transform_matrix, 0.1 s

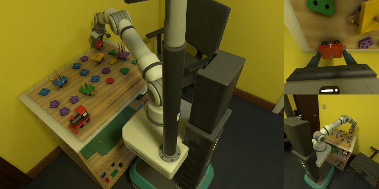R 831 -254 832, 42 6 -90, -12 99 0, 73. Base. Camera -268 459 1620, 47 -48 -74, -77 -63 -9
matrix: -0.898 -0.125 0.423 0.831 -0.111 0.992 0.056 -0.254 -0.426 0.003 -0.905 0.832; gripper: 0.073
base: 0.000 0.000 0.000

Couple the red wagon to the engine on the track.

matrix: -0.886 -0.202 0.417 0.820 -0.181 0.979 0.089 -0.244 -0.426 0.003 -0.905 0.876; gripper: 0.064
